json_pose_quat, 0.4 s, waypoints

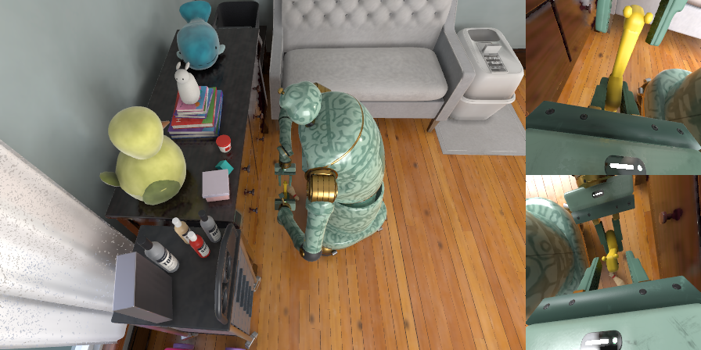R 344 -42 432, -1 40 -92, 100 1 0, 44. L 342 -14 352, 2 -88 -48, -100 -2 -1, 22. Camera 318 780 1833, 9 -53 -84, -100 -7 -6
{"right": {"position": [0.344, -0.042, 0.432], "rotation": [0.146, -0.688, -0.696, -0.143], "gripper": 0.044}, "left": {"position": [0.342, -0.014, 0.352], "rotation": [0.354, 0.612, -0.605, 0.366], "gripper": 0.022}}

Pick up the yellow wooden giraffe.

{"right": {"position": [0.344, -0.042, 0.436], "rotation": [0.103, -0.695, -0.704, -0.101]}, "left": {"rotation": [0.353, 0.612, -0.606, 0.366], "gripper": 0.000}}
